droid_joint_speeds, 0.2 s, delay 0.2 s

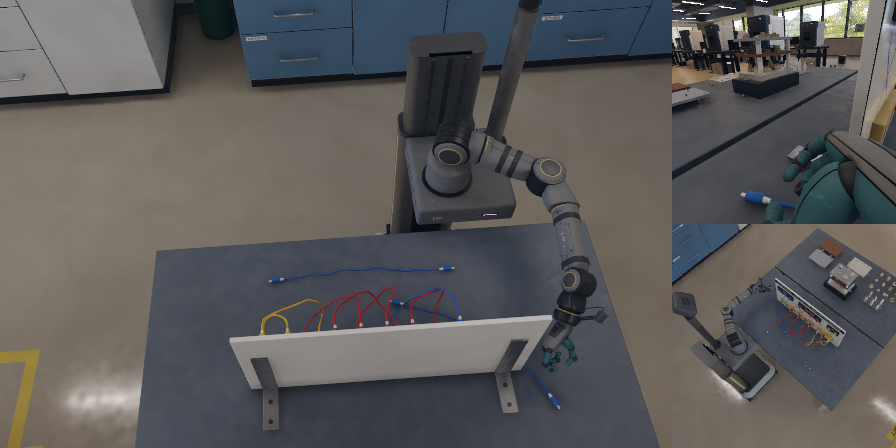R joints -69 94 -88 73 62 37 100, 667 188 77, 68 24 -69, 32 -95 -2, 13, tips 14 21 91, 14 57 91, 5 37 63. Torso joints 575. Base. Camera 1158 -350 1574, -54 1 -84, 6 100 -3

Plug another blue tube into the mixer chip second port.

[0.05, 0.02, 0.00, -0.07, -0.03, -0.01, 0.05, 0.84, 0.000, 0.000, 0.000, 0.000, 0.000, 0.000, 0.000, 0.000, 0.000, 0.000, 0.000, 0.000, 0.00]
